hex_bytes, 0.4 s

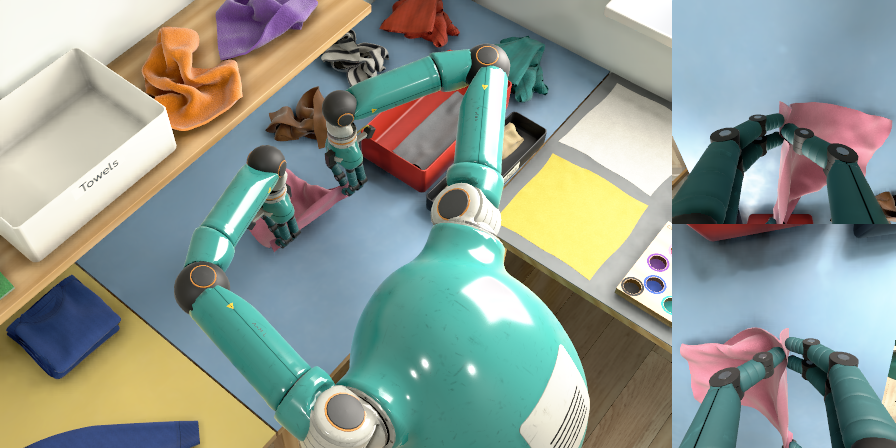R -35 1509 1154, 2 100 -4, 68 -4 -73, 0, tips 0 -8 144, 12 9 146, -12 8 146. L -174 1510 1024, 2 100 -2, -69 3 72, 0, tips 0 6 143, 12 -8 145, -12 -7 145. Base. Camera 1614, -3 82 57, 100 4 0

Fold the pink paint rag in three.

78D87D64C80980877EFFF80080080080080080080080080086E73E6488078117A8FF6800800800800800800800800800800800800
